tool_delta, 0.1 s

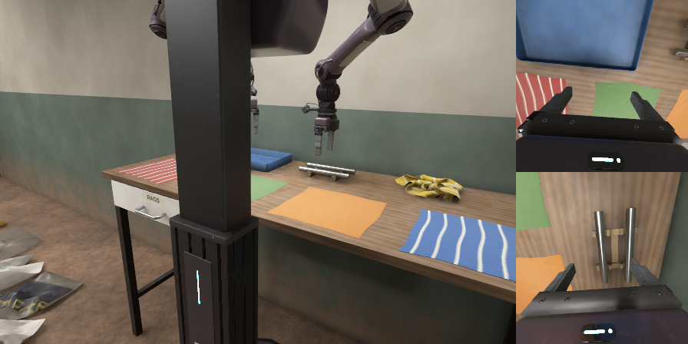R 250 239 1116, 0 100 0, 56 0 83, 102. L -59 181 1217, 0 100 0, 83 0 -56, 110. Base. Camera 1202, 0 28 96, 100 0 0

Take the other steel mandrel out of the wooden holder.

R501500510500500500468 L500500500500500500500 B500500500
